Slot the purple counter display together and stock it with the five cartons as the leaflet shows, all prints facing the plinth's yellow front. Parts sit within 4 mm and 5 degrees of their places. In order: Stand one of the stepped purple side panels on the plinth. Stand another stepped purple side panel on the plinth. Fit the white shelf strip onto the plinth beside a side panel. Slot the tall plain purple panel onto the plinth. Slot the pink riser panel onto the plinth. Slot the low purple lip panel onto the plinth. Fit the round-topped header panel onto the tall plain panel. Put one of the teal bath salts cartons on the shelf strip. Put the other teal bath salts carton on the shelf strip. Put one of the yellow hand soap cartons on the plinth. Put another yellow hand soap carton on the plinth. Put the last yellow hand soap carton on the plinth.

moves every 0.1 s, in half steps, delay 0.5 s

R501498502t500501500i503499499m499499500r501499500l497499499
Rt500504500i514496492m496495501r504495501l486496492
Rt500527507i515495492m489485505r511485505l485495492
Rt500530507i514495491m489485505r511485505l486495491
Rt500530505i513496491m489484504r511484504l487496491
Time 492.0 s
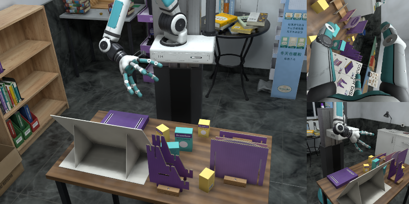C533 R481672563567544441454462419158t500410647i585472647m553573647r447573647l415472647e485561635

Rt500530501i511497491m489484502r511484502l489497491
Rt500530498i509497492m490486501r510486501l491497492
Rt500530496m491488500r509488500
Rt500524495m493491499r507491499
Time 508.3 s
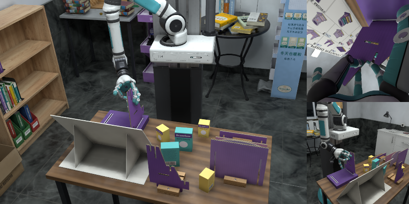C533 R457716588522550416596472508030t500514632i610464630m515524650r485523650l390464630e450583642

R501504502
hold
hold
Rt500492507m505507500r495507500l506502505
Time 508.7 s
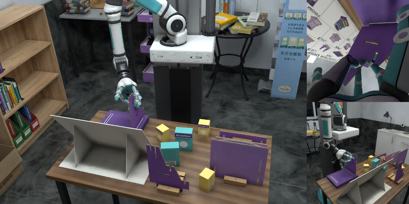C533 R458720585522558421596472506030t500514632i610464630m515523650r485523650l390464630e453583637

Rt500476515l513504510
Rt500472517m505506499r495506499l516505511
R500500500t500476512m506507499r494507499l516506510
Rt500494502m504503498r496503498l517506508
Rt500502498l517506507
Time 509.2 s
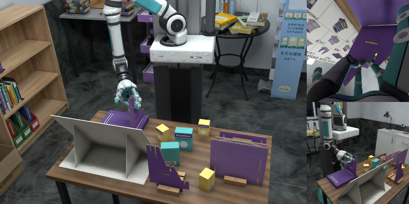C533 R458722584522558422596471506030t500514632i610464630m515523650r485523650l390464630e452584636

Rm501500498l518506506
R501498502r500500499l518506505
Rl518506504
Rr500500499l518506503
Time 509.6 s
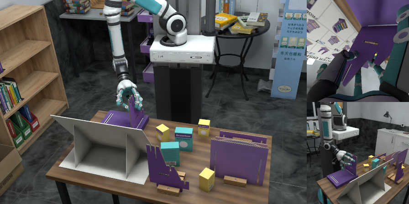C533 R458722584522558422596471506043t500486649i610464630m521531649r479531649l406470642e452584636

Rm501500500l518506501
Rl518506500
Rl518506499
Rl515505498
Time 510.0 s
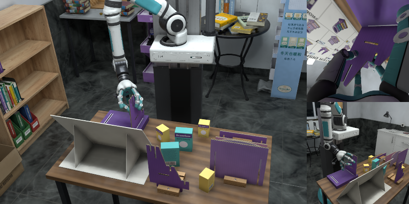C533 R458722584522558422596471506042t500489647i610464630m522531647r477531647l428477649e452584636

R503492508l511503498
R509478523l507502497
R515464539l505502497
R518456546l503501498
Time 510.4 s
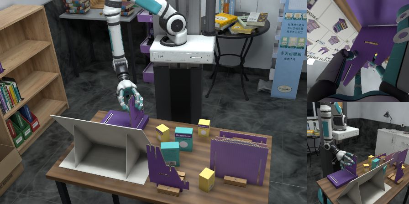C533 R458722584522558422596471506043t500490647i610464630m523531647r478531647l449484651e452584636

R512448545499494508500
R501438533497476524500
R495434518498460536500
R500442500497452541500
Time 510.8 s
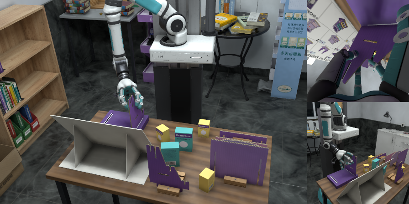C533 R459720586522558422596471505043t500490647i610464630m523531647r477531647l462488649e453582638

R507454485498446543500
R511462478500444542500
R513464474499444540500
R517468471497442538500
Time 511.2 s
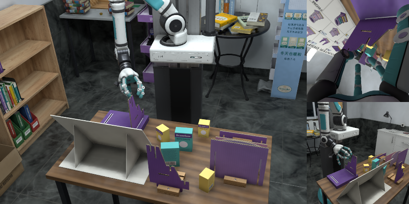C533 R461707596523560424597483516043t500490647i610464630m523531647r477531647l465489647e467568648

R519472467499442537500
R520474462499442537500
R523476460499442537500
R525478458501442536500
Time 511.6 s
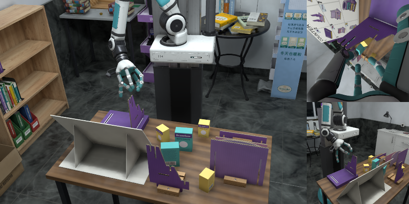C533 R462698593532568434584512553043t500490647i610464630m523531647r477531647l465489647e481560646

R526482457500442534500
R525484456500440534500
R525488456501440533500
R524490454500440532500
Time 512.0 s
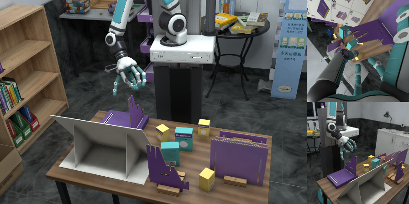C533 R466693587536577447553530579043t500490647i610464630m523531647r477531647l465489647e489558645

R521494454500440532500
R521496454503440532500
R520498452503440532500
R520500452502440530500
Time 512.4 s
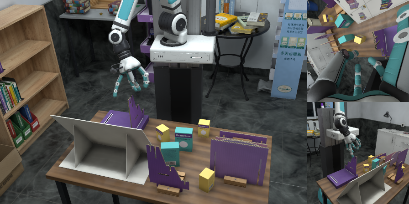C533 R472689577533588465498537593043t500490647i610464630m523531647r477531647l465489647e499556642

R522504451503440529500
R523506450506440530500
R522506448506440530500
R523506450509440530500
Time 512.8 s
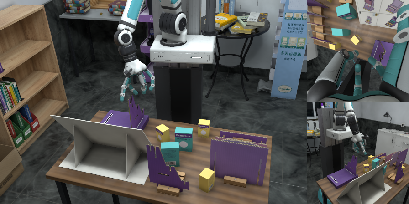C533 R476689568525594478455531584043t500490647i610464630m523531647r477531647l465489647e501556639

R523508450510440532500
R523510450510440532500
R523512450512440531500
R523512450513442532500
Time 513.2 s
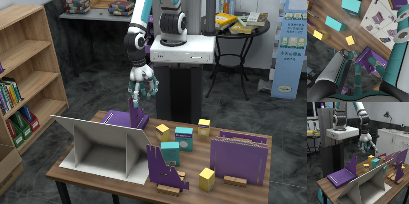C533 R481690556508599491414511550043t500490647i610464630m523531647r477531647l465489647e504558629

R522510451514442534500
R520510452516442533500
R518512453516442530500
R517514454516440530500
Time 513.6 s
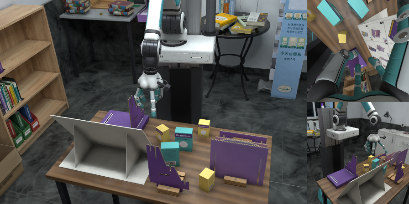C533 R485692545487599498401487508043t500490647i610464630m523531647r477531647l465489647e509562619

R516514457519440528500
R516516460524442527500
R514518461525444526500
R515520458528444527500
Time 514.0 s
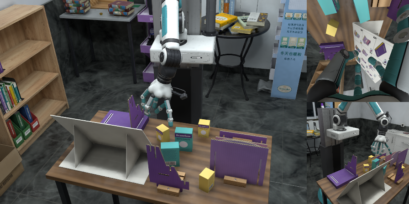C533 R489694535466594499411468469043t500490647i610464630m523531647r477531647l465489647e513566611

R517522451529444528500
R524524437531446530500
R533522418528452529500
R548516398518464529500
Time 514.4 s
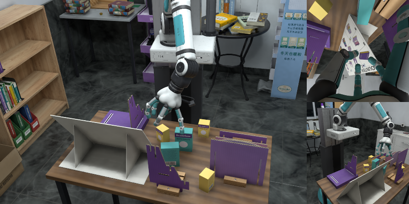C533 R493698524447584494446460425043t500490647i610464630m523531647r477531647l465489647e521575600

R559512388502478528500
R560516390488492525500
R544522413483500517500
R506530457485502510500
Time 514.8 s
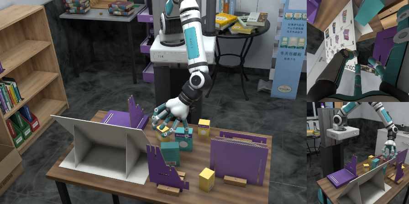C533 R496702513435575488484471406043t500490647i610464630m523531647r477531647l465489647e526583592

R478528493491502504500
R479516505
hold
hold
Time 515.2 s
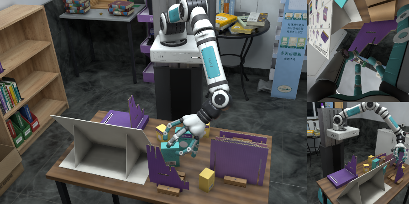C533 R509706487423560479506475403043t500490647i610464630m523531647r477531647l465489647e537610579

hold
hold
R495498503
R493498505
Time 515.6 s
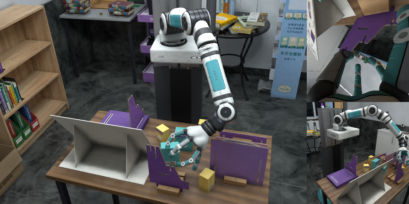C533 R507711484421557477506470405043t500490647i610464630m523531647r477531647l465489647e536613577

hold
hold
hold
R495502506
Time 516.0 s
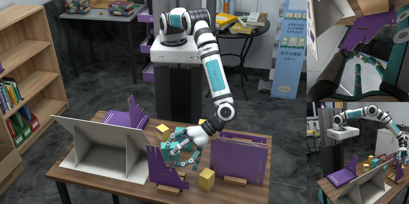C533 R507711484421557477506470405043t500490647i610464630m523531647r477531647l465489647e536613577

R489508508
R474520511
R461532515
R454538518
R457536518
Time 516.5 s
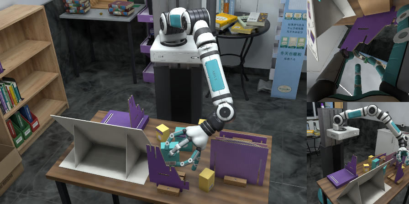C533 R506711484421557477506470405043t500490647i610464630m523531647r477531647l465489647e536613577

R469526515
R481514508
hold
hold
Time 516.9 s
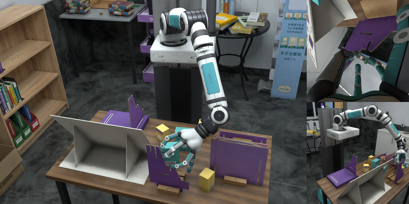C533 R500717486421557477506470405043t500490647i610464630m523531647r477531647l465489647e534614576

hold
R498498504
Rt500511494m494492500r505492501
Rt500526480m495494502r504494502
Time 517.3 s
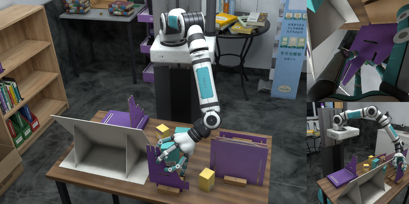C533 R495722488421557477506470405043t500490647i610464630m523531647r477531647l465489647e531615575

Rt500524481m495494502r504494502
Rm495493500r506492500
Rm493491498r507491498
Rt500502499m493490497r507490497
Rt500503497m493489497r507489496
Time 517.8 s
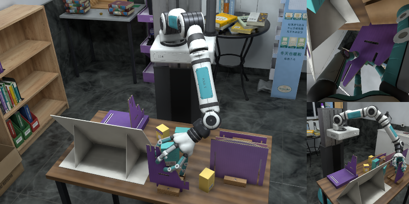C533 R495722489421557477506470405030t500501640i610464630m520527647r480527648l465489647e531615575

R498498501t500508489r507488496
Rt500507491
Rm495490496r506489496
Rt500508490m496490496
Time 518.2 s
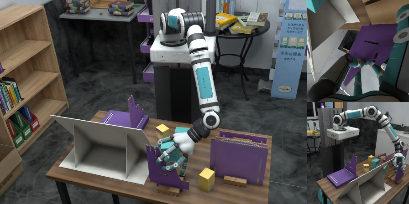C533 R495722489421557477506470405032t500513630i610464630m516524649r483524649l465489647e531615575

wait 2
R500476503
R500454503
R502436506498502497500
R506426515497504495500
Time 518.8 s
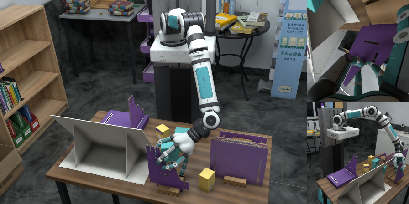C533 R495722488421557477506470405029t500513629i610464630m515523650r485523649l465489647e531615575

R517410539494512487500
R527404567490520478500
R522410594488532472500
R507426612490542468500
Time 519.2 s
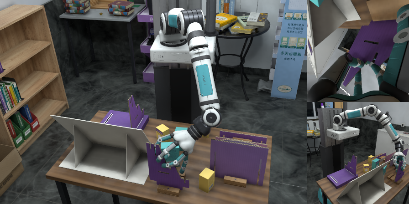C533 R495716488421557477506470405029t500514627i610464630m515522649r485522649l465489647e531609577

R486446617493552469500
R467462618494558470500
R456476611496564473500
R453484604497566475500
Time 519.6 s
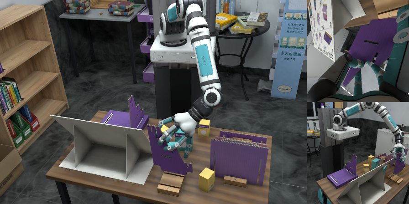C533 R498700496425563480496465406029t500514627i610464630m515522649r485522649l465489647e530594585

R455490592497566475500
R455494585497566478500
R457498579497566478500
R461502571495566479500
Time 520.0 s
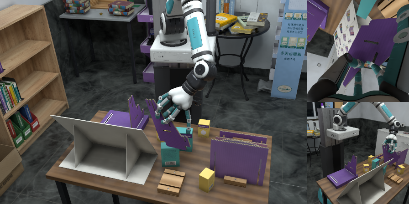C533 R497688520437578499457463418029t500514627i610464630m515522649r486522649l465489647e525576600

R463502562495566482500
R466502556493566483500
R467500550493566483500
R469500546494564485500
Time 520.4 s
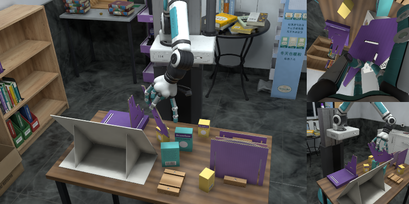C533 R487687543460588524415474454029t500514627i610464630m515522649r486522649l465489647e513568609

R471498542494564485500
R473496538493564483500
R472492534493564483500
R475490530493564483500
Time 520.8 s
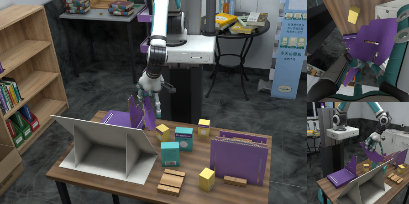C533 R481687556487594533401486501029t500514627i610464630m515522649r486522649l465489647e505565614

R475488527493564483500
R476486524491564484500
R473486521490564482500
R472484519490564482500
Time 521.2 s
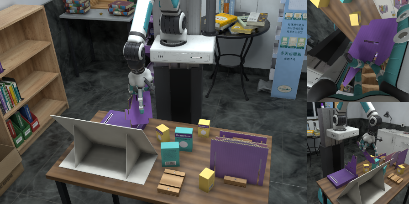C533 R476687563510595529409497542029t500514627i610464630m515522649r486522649l465489647e500564619

R468484517492564481500
R468484517491562480500
R465486517489562481500
R464488518489564481500
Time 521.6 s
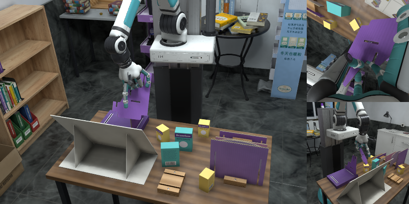C533 R471685569535593510445511582029t500514627i610464630m515522649r486522649l465489647e493561628

R463492521490562478500
R463496524490562478500
R462504526490562478500
R463510528491562477500
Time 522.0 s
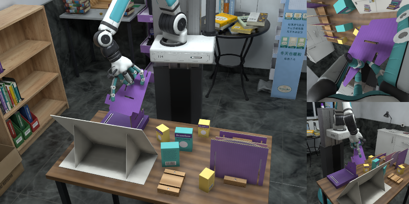C533 R466682571546588488484521596029t500514627i610464630m515522649r486522649l465489647e491560633

R462520533491562477500
R463528538494562477500
R462538546495562479500
R458546551495562479500
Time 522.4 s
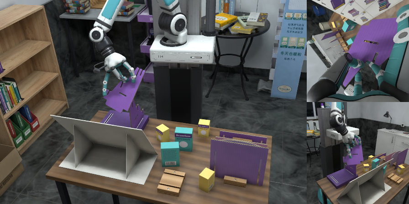C533 R458680574547578459533527590029t500514627i610464630m515522649r486522649l465489647e488559640

R448558558496562481500
R439570562500560486500
R441582558501550492500
R452588546502534496500
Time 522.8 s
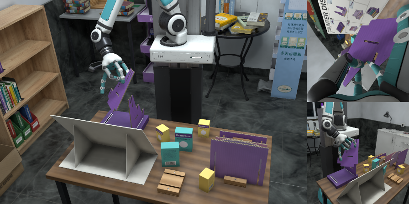C533 R448685581532567433578521559029t500514627i610464630m515522649r486522649l465489647e482560646

R471576525502518499500
R489556508
R500528500
R504508499
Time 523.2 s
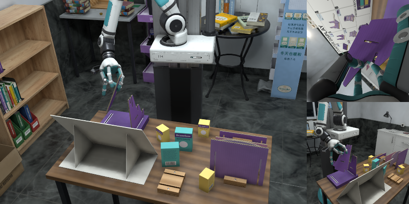C533 R435698593508563422598510518029t500514627i610464630m515522649r486522649l465489647e468567650

hold
hold
hold
hold
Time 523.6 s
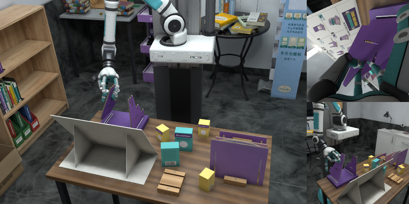C533 R430713598500563422599509507029t500514627i610464630m515522649r486522649l465489647e456576650

R502498499
R503498498
hold
hold
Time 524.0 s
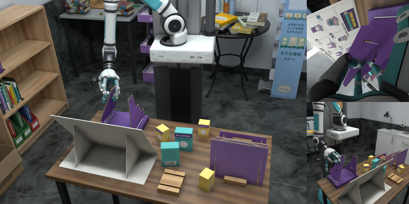C533 R430713598499563422599509507029t500514627i610464630m515522649r486522649l465489647e457575650

hold
R503500498502496499500
R502502496503492498500
R502508496503494498500
R504516499
R509514499
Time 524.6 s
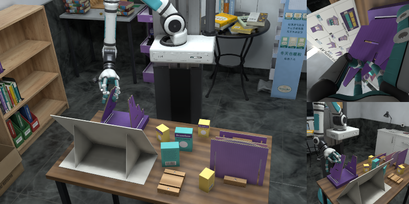C533 R430713597499563422599509507029t500514627i610464630m515522649r486522649l465489647e457575650

R510506498499500498500
R497498502496500488500
R477494509493500476500
R461494515488500469500
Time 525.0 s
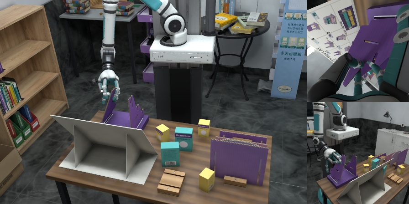C533 R431715597503565424599508511029t500514627i610464630m515522649r486522649l465489647e456576649

R459498514487500468500
R461502515488500469500
R468504513492500474500
R481502508496500483500
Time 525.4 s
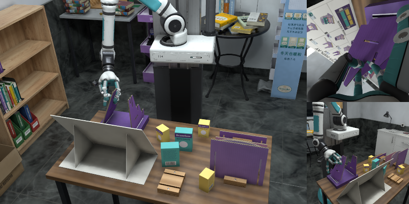C533 R430716597507563423599502511029t500514627i610464630m515521649r486523649l465489647e454578649

R494500502
hold
hold
R494510495504502495500
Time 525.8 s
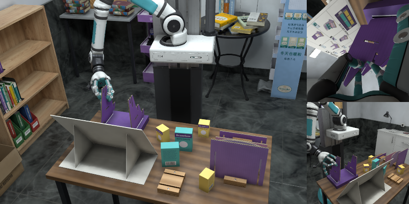C533 R421715600522552418597479512029t500514627i610464630m515521649r486522649l465489647e445588654

R484520491508502490500
R486524488510500490500
R491522487513500494500
R499518491
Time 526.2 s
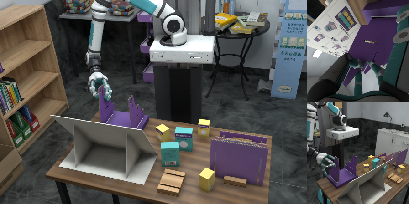C533 R420716600523551417596476512029t500514627i610464630m515521649r486522649l465489647e444589654

R500510497
R502504499
hold
hold
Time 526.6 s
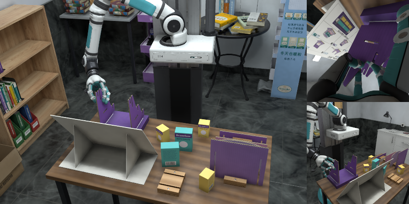C533 R418720599526555420595470510029t500514627i610464630m515522649r486522649l465489647e442592652

Rt500493508m506508500r494508500
Rt500475519m505506499r495506499
Rt500472521m505506499r495506499
Rt500472516m506507499r494507499
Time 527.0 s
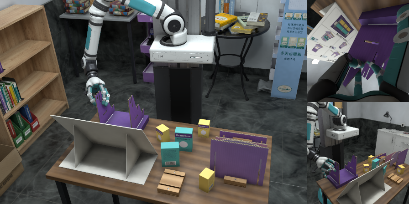C533 R417722598526556422595469509029t500514626i610464630m515522649r486522649l465489647e441593651

Rt500492504m504505499r496504499
Rt500502500m503503499
hold
Rt500504499r499500500
hold
